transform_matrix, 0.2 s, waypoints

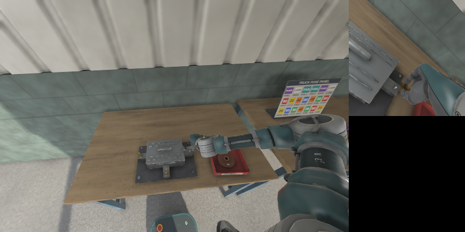R 455 -172 924, 0 -1 -100, 100 2 0, 5, tips 15 33 124, 15 60 126, 6 44 68, -10 40 60, -21 40 54. Base. Head -8 47. Camera 131 -16 1569, 68 -9 -73, -14 -99 0
matrix: -0.021 1.000 0.004 0.455 1.000 0.021 -0.007 -0.172 -0.007 0.003 -1.000 0.924; gripper: 0.005; thumb: 0.015 0.033 0.124; index: 0.015 0.060 0.126; middle: 0.006 0.044 0.068; ring: -0.010 0.040 0.060; little: -0.021 0.040 0.054
base: 0.000 0.000 0.000
head: -0.141 0.819

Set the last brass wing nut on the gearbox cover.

matrix: -0.013 1.000 0.004 0.455 1.000 0.013 -0.005 -0.158 -0.005 0.004 -1.000 0.921; gripper: 0.000; thumb: 0.016 0.039 0.122; index: 0.017 0.053 0.124; middle: 0.006 0.044 0.065; ring: -0.010 0.041 0.059; little: -0.021 0.040 0.053
